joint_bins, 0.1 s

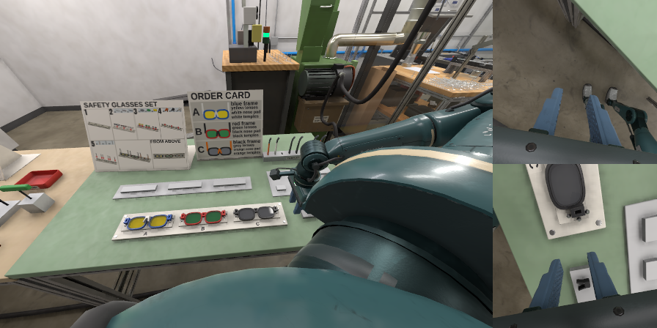R joints 47 104 -76 139 -106 63 -17, 231 -374 64, 1 2 -100, 84 -55 0, 33. L joints 94 62 -100 100 -89 83 -147, 461 324 131, 0 0 -100, -9 -100 0, 32. Torso joints 471. Base. Head -40 42. Camera 94 -53 526, 57 -47 -67, -64 -77 0

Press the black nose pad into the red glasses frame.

127 136 119 124 128 118 117 76 127 128 128 128 128 127 128 75 129 128 128 128 128 128
